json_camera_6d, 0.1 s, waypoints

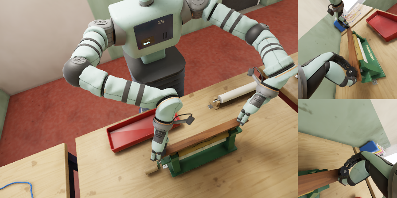R 47 190 603, 15 58 80, -49 74 -45, 33, tips 13 17 104, 18 62 105, 3 63 105. L 362 68 634, 15 59 80, 70 -63 33, 32, tips 13 -17 104, 18 -62 105, 4 -63 105. Base. Camera 796, -15 -59 -80
{"right": {"position": [0.047, 0.190, 0.603], "rotation": [0.859, 0.325, -0.395, -0.491, 0.743, -0.455], "gripper": 0.033, "thumb": [0.013, 0.017, 0.104], "index": [0.018, 0.062, 0.105], "middle": [0.003, 0.063, 0.105]}, "left": {"position": [0.362, 0.068, 0.634], "rotation": [-0.697, -0.509, 0.505, 0.701, -0.631, 0.332], "gripper": 0.032, "thumb": [0.013, -0.017, 0.104], "index": [0.018, -0.062, 0.105], "middle": [0.004, -0.063, 0.105]}, "base": [0.000, 0.000, 0.000]}

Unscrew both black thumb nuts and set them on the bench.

{"right": {"position": [0.047, 0.193, 0.606], "rotation": [0.860, 0.328, -0.390, -0.491, 0.741, -0.459], "gripper": 0.025, "thumb": [0.013, 0.020, 0.104], "index": [0.018, 0.058, 0.105], "middle": [0.003, 0.058, 0.105]}, "left": {"position": [0.362, 0.071, 0.638], "rotation": [-0.703, -0.506, 0.499, 0.696, -0.631, 0.342], "gripper": 0.025, "thumb": [0.013, -0.020, 0.104], "index": [0.018, -0.057, 0.105], "middle": [0.004, -0.058, 0.105]}, "base": [0.001, -0.001, 0.000]}
